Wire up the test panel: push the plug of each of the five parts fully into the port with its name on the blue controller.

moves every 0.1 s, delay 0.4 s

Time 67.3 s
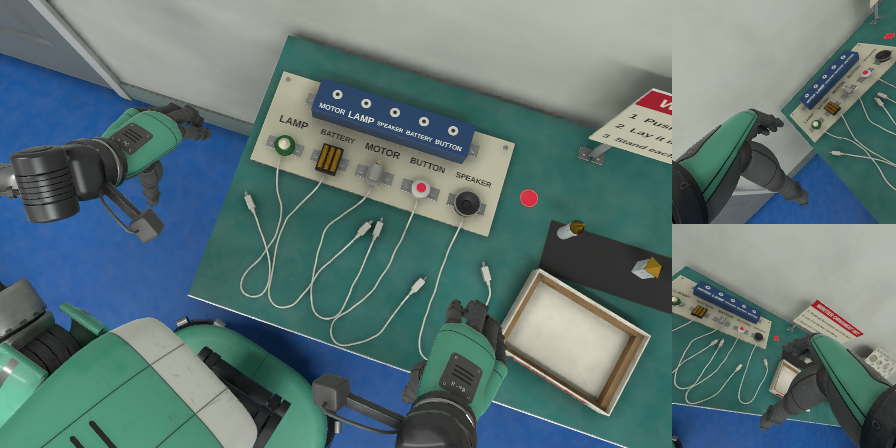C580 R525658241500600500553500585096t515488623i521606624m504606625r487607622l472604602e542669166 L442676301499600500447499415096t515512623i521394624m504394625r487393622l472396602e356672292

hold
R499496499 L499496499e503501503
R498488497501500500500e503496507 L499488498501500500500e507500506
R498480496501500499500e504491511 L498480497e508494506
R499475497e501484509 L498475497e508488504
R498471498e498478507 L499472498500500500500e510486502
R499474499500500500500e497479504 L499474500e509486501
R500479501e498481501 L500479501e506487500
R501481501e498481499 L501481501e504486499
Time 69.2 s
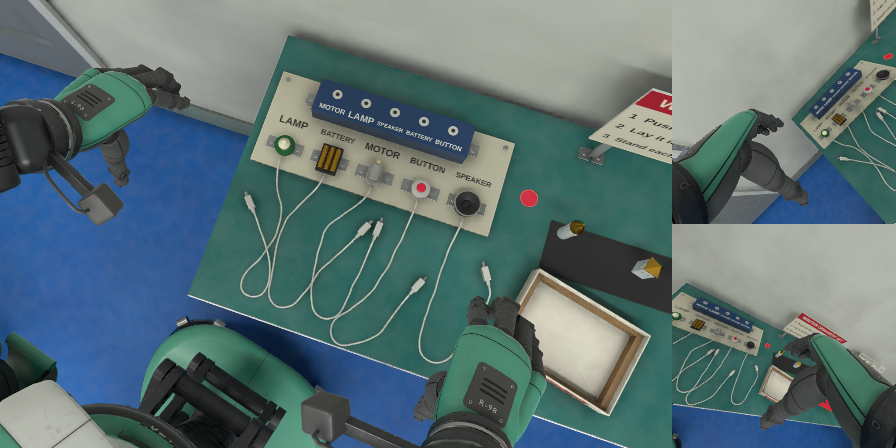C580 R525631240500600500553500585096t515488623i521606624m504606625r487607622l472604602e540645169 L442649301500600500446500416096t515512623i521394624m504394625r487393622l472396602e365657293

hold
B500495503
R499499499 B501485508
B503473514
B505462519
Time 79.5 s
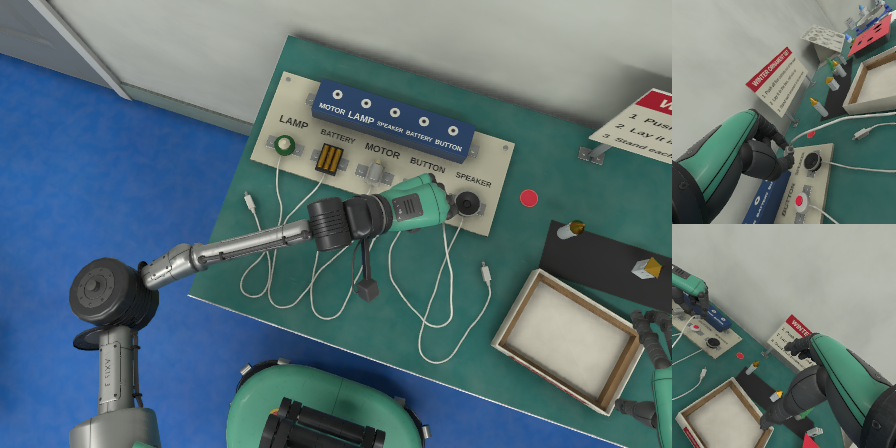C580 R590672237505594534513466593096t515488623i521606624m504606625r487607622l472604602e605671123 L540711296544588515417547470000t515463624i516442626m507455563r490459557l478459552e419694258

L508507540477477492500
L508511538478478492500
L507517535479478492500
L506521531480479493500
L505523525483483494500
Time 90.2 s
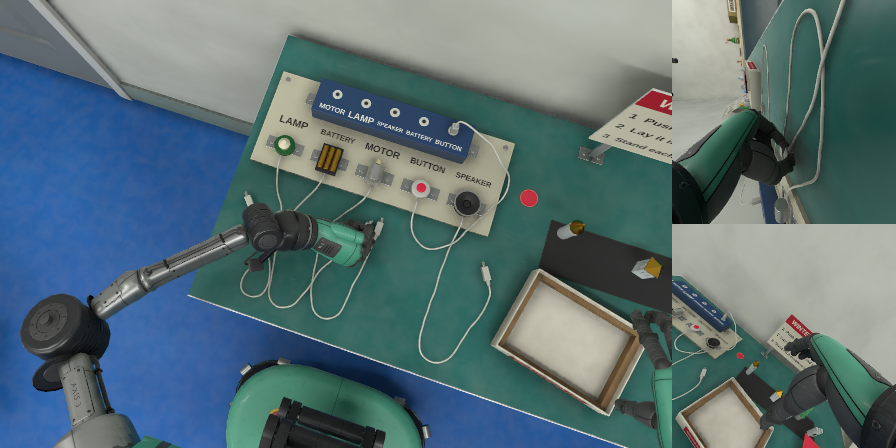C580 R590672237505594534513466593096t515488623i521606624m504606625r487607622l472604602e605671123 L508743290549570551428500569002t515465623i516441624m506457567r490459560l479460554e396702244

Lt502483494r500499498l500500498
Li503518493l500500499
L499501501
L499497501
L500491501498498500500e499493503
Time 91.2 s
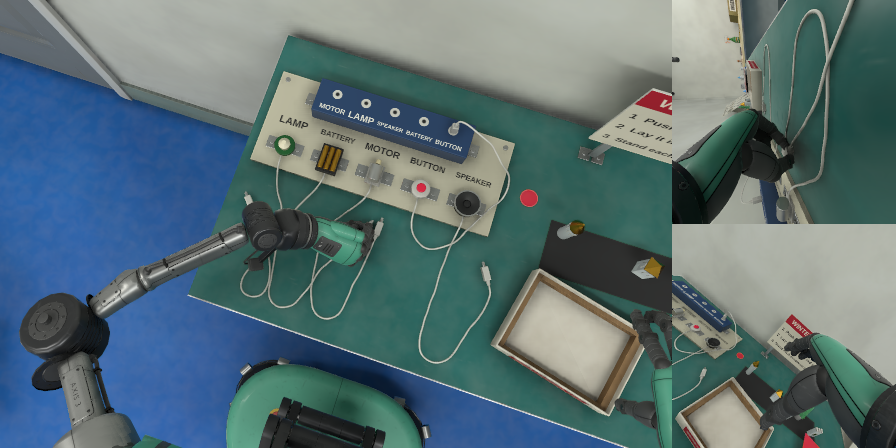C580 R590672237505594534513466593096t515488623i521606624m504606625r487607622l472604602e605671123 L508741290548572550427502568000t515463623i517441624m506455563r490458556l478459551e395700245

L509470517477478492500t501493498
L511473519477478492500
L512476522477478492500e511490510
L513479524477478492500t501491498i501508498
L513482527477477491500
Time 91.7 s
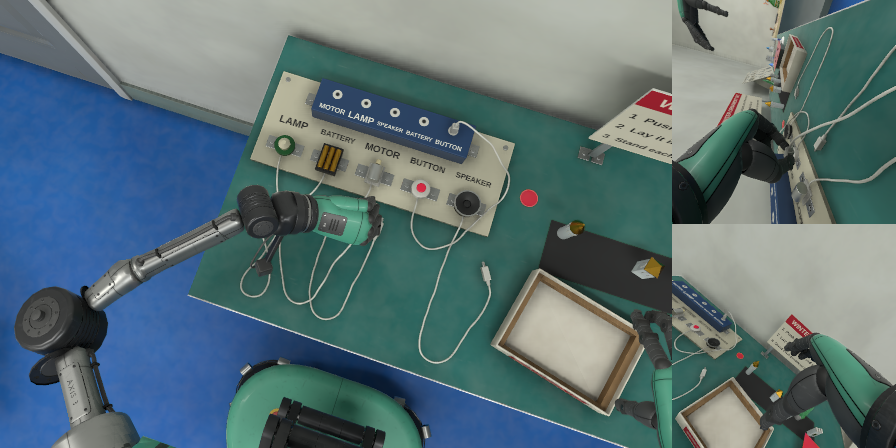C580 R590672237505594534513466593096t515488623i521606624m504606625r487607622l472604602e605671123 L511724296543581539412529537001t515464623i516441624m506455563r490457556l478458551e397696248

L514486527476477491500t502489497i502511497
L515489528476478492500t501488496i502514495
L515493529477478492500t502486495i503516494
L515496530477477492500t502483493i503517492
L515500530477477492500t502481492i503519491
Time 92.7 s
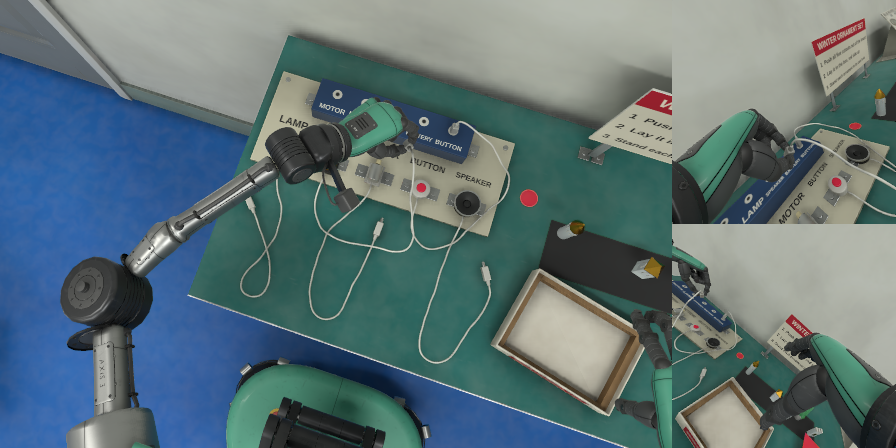C580 R590672237505594534513466593096t515488623i521606624m504606625r487607622l472604602e605671123 L527710323553585500439539431000t516463623i516442624m506455563r490457556l478458551e419691258

L507524517482483494500
L505522512487487496500
L503517507492492498500
L501511504497496499500t502485495i503516494
L500505502t501492498i501510497
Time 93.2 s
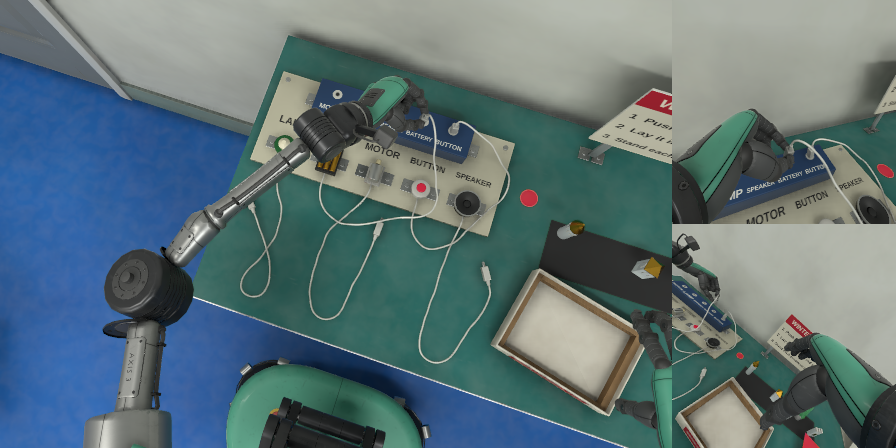C580 R590672237505594534513466593096t515488623i521606624m504606625r487607622l472604602e605670123 L533719337567574491476510404000t515462623i516441625m506455563r490457556l478458551e433692260

Lt501494498i501508497
hold
Li501507498
hold
hold
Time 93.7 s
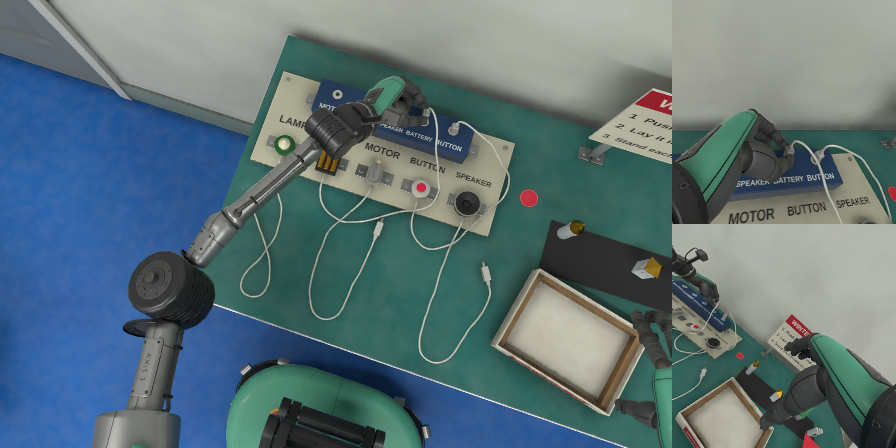C580 R590672237505594534513466593096t515488623i521606624m504606625r487607622l472604602e605670123 L535725340570571490486500401000t515463624i516441625m506455563r490457556l478458551e437693259

Lt501492498i501508498
L500501500500500499500
L500503500502500498500
L500504500503500497500t501491498i501510497
L500504500
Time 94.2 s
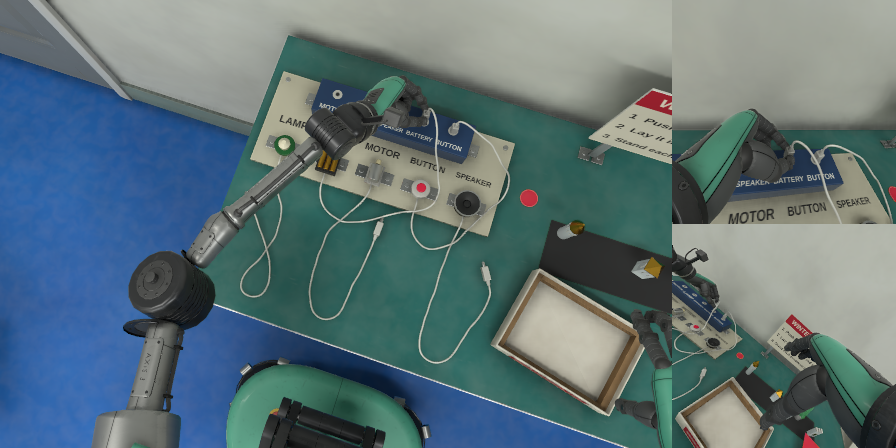C580 R590672237504594534513466593096t515488623i521606624m504606625r487607622l472604602e605670123 L535725340570571490486501401001t515464624i516441625m506455563r490457556l478458551e437693259

L500504500
L500504500
L500504500
L500504500t501489496i502511496
L500504500t501487495i502513495
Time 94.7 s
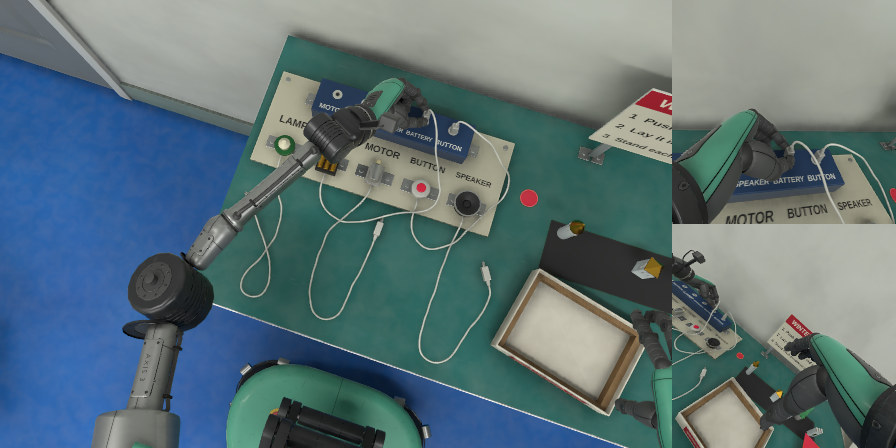C580 R590672237505594534513466593096t515488623i521606624m504606625r487607622l472604602e605670123 L535727340572569492486504401001t515464624i516441625m506455563r490457556l478458551e436695259

Lt501485494i503515494
Lt501483494i503517494
Lt501481493i503519493
Lt501479491i503521491
L500504499t503471486i506529485
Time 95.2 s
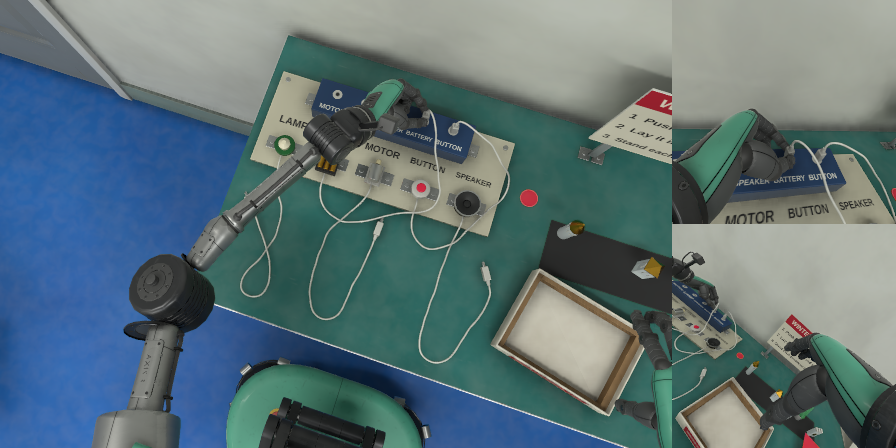C580 R590672237505594534513466593096t515488623i521606624m504606625r487607622l472604602e605670123 L535727340573568492486504401000t516463624i516442625m506455563r490457556l478458551e436696258

L501504499500500501500t503469484i506531483
L501504499
L501505499500500502500
L500507499
L501508499
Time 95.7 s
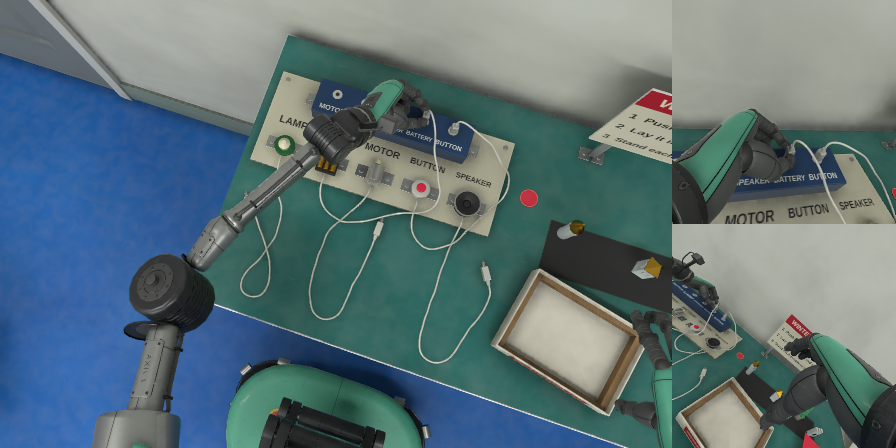C580 R590672237505594534513466593096t515488623i521606624m504606625r487607622l472604602e605670123 L535728340573568493486504401000t516462623i517442625m506455563r490457556l478458551e436696258

L501509499500500501500
L501510499
L500511500
L500513500
L501514499
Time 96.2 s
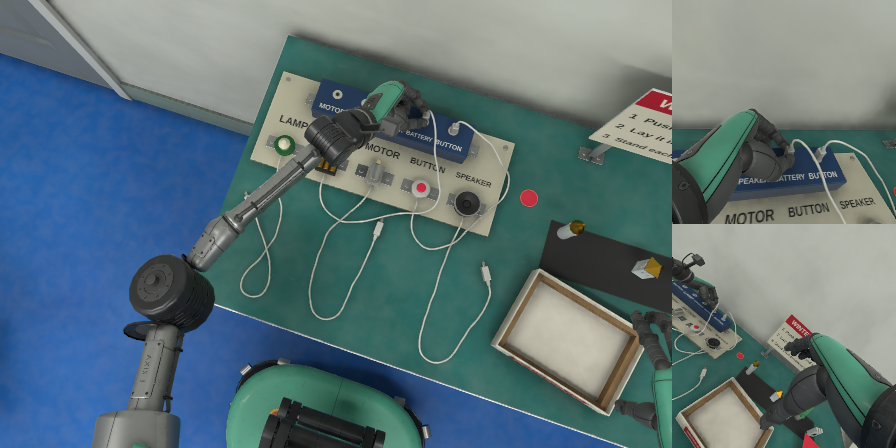C580 R590672237505594534513466593096t515488623i521606624m504606625r487607622l472604602e605670123 L535728340572569493486505401000t516462623i516442625m506455563r490457556l478458551e436696258

L501515499
hold
hold
hold
L501514497502500502500
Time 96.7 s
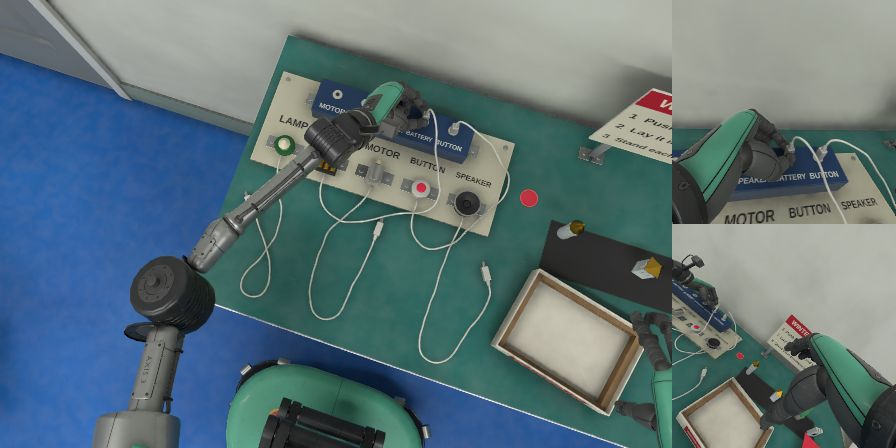C580 R590672237505594534513466593096t515488623i521606624m504606625r487607622l472604602e605670123 L535729340572569494486506401000t518461623i516441625m506455563r490457556l478458551e437697258

L501514496506500502500
L501515496507501502500
L501516496505501501500
L502517496503500501500e497505499
L502518497502500502500
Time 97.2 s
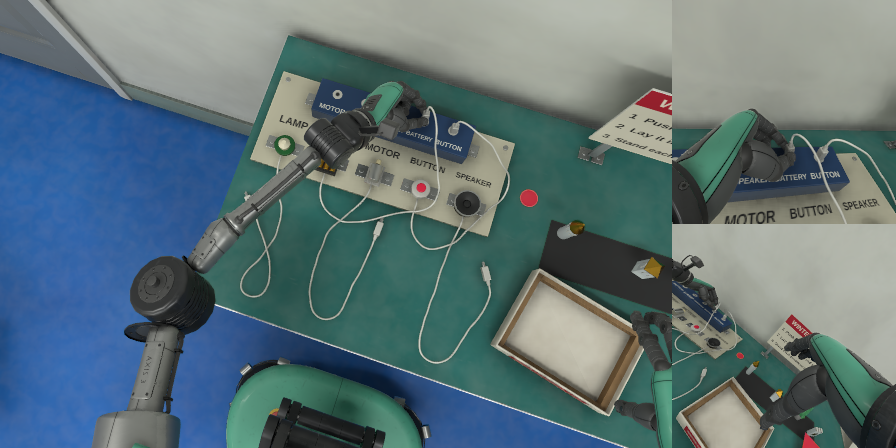C580 R590672237505594534513466593096t515488623i521606624m504606625r487607622l472604602e605670123 L535729340572569497487509401000t519460622i516440625m506455563r490457556l478458551e435698258

L502518497
L502519497500500502500
hold
hold
hold
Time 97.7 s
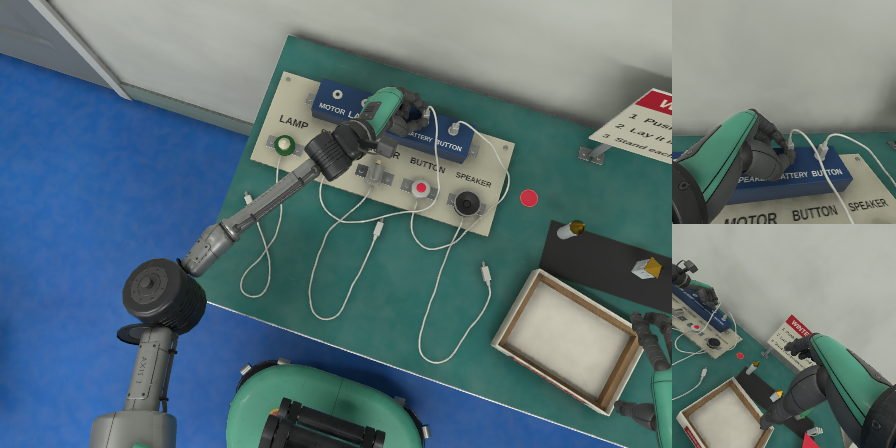C580 R590672237505594534513466593096t515488623i521606624m504606625r487607622l472604602e605671123 L535730339573568504487520403000t521458621i516439626m506455563r490457556l478458551e433699257

L501514499t499487495i503519493
L501511500t499500500i500501500
L501508501t500501500i500499500
L501503502t499502500i500499500
L501498503t498502500i500499499
L500495504499500501500t498502500i500498500
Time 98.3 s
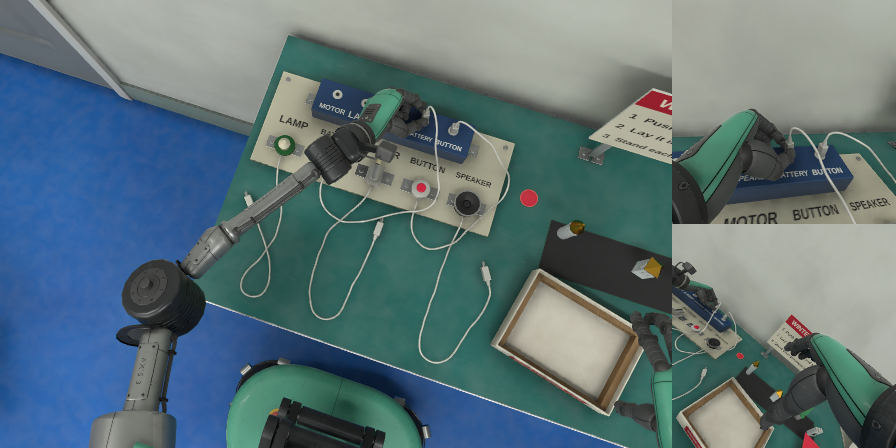C580 R590672237505594534513466593096t515488623i521606624m504606625r487607622l472604602e605671123 L535730339573568505487521403000t522456621i515437626m506455563r490457556l478458551e433699257

L500494504497500501500t498502500
L500493503495500501500
L501491503491500501500
L501490504489500502500
L501491503490500502500t500498499
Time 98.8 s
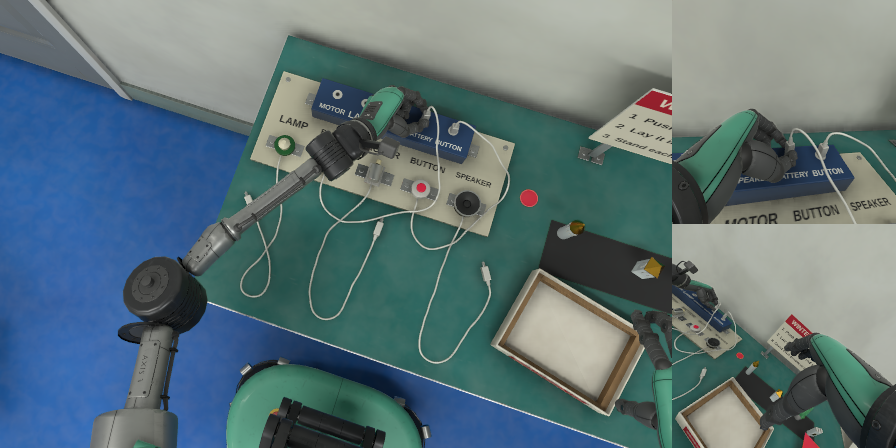C580 R590672237505594534513466593096t515488623i521606624m504606625r487607622l472604602e605671123 L535730340571570503486518403002t522462622i515435626m506455563r490457556l478458551e434698258

L500494502493500501500
L500497501496500500500t500498499
Lt499502501m500500502r500501502l500500501
Lt499503501
hold
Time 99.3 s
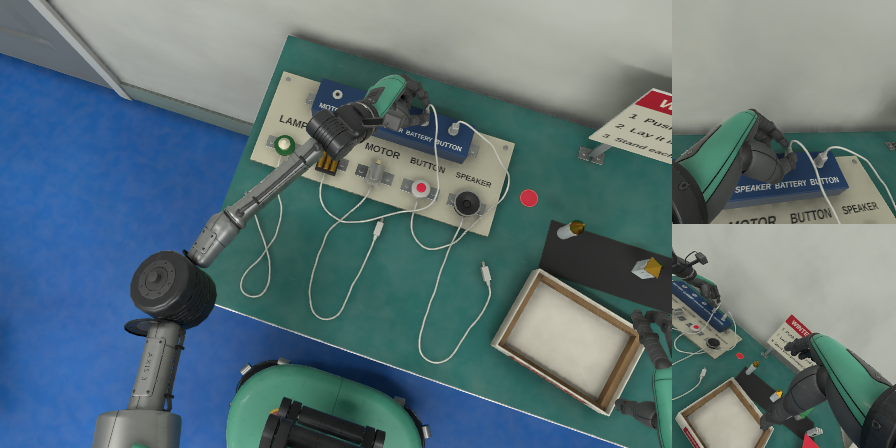C580 R590672237505594534513466593096t515488623i521606624m504606625r487607622l472604602e605671123 L535725341570571492486502401003t521462621i515434626m506455563r490457556l478458551e439693260

Lt498503501i500501499m500501503r500500502l501502502
Lt494505502i500505499m500502510r500502508l501502508
L500500497t495502502i500506499m500501509r500502508l501502507
L501499495i500504500
Lt499498501i500504500
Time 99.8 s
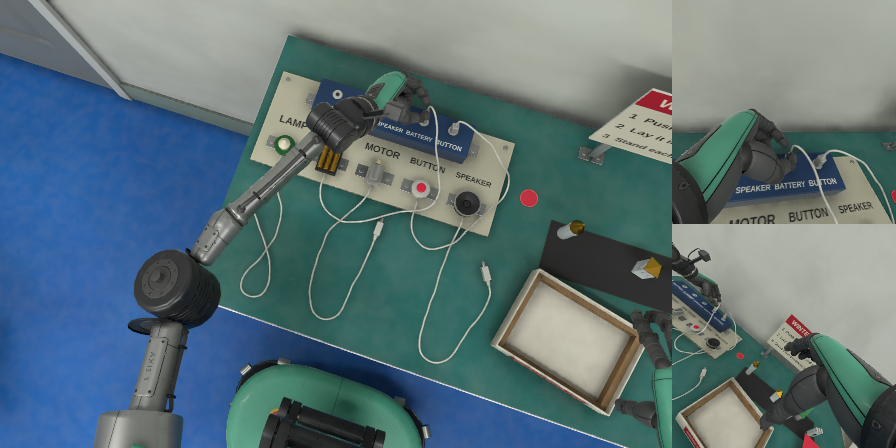C580 R590672237505594534513466593096t515488623i521606624m504606625r487607622l472604602e605671123 L535725342570571490486500401005t520464622i515434626m506455565r490458558l478459552e439692260

L500500499t499497500i500504500
L499501500t500496500
L499502500t500496500i500499500
Lt500499500i500499500
L500503500t500496498i501506498m500500499r500500499
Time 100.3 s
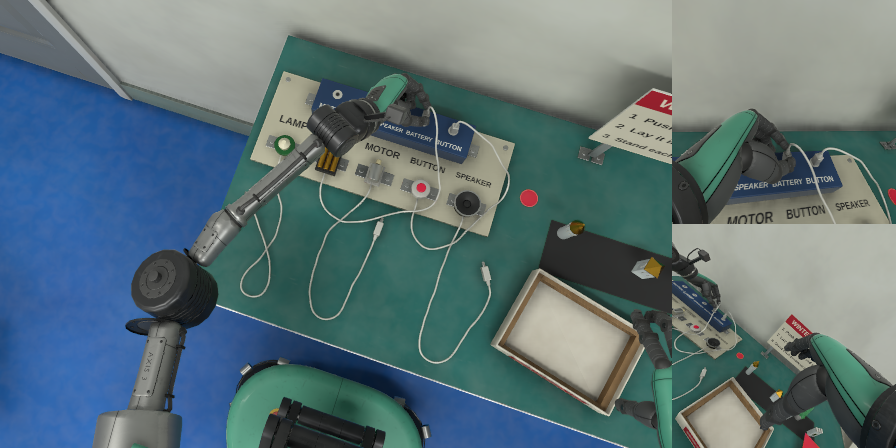C580 R590672237505594534513466593096t515488623i521606624m504606625r487607622l472604602e605671123 L535724340570571490486500401004t515466624i516440625m506456574r490460566l479461559e438692260

L500503500t501492497i502512496m500500497r500500497l501500498
Lt501488496i502515495
Lm500500497r500500497l501500497
Li502512496m500500497r500500497l501500497
L500503499t501485494i503514494m500500497
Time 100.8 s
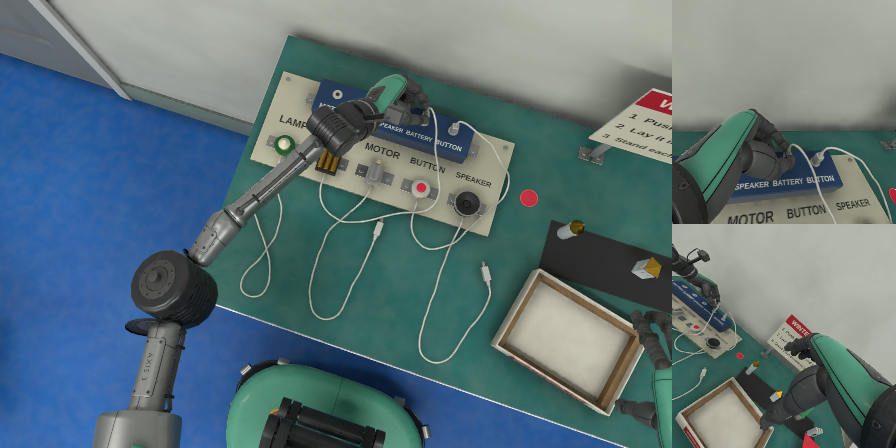C580 R590672237505594534513466593096t515488623i521606624m504606625r487607622l472604602e605671123 L535725340570571490486500401000t515464624i516442625m506456574r490460565l479461559e438693260

L500504499t502478491i504521491m500500497r500500497l500500498
L501506499t502478490i504522490m500500497r500500497l500500498
L501507499t501478491m500500497l500500498
L501509498i504522490m500500497r500499498l500499498
L500511499t501478491m500500497r500499498
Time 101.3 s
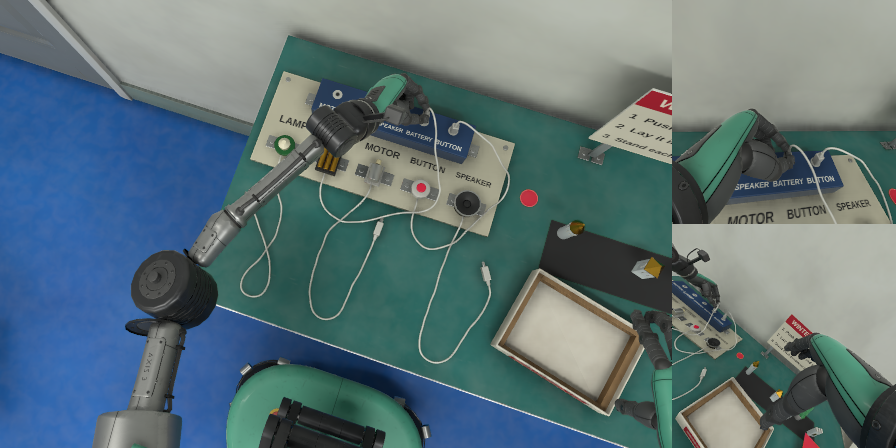C580 R590672237505594534513466593096t515488623i521606624m504606625r487607622l472604602e605671123 L535725340570571490486500401000t516463624i517444625m506456569r490460561l479461555e438693260

L500513500
L500514500
L500515500m500499499r499499499l500499499
hold
hold
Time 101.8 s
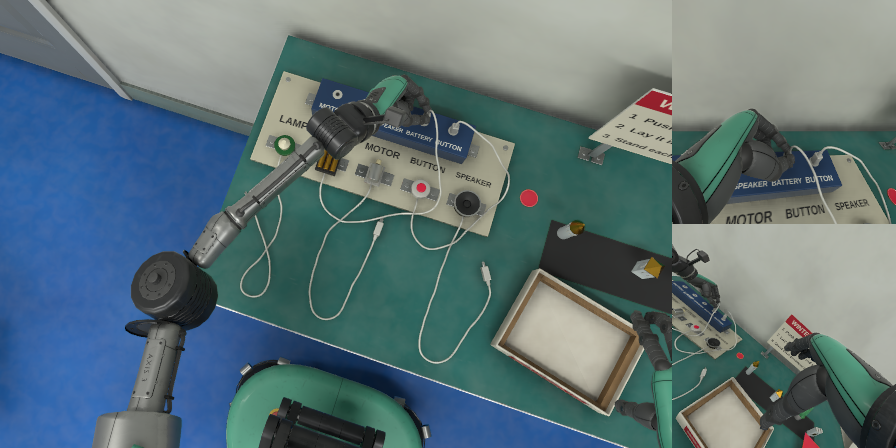C580 R590672237505594534513466593096t515488623i521606624m504606625r487607622l472604602e605671123 L535725340571570491486501401000t517462624i518445625m507456564r490459557l479460552e438693259

L499515499t501477490r500498499l500499499
L499516499
L498518500
L499519500
L499518500
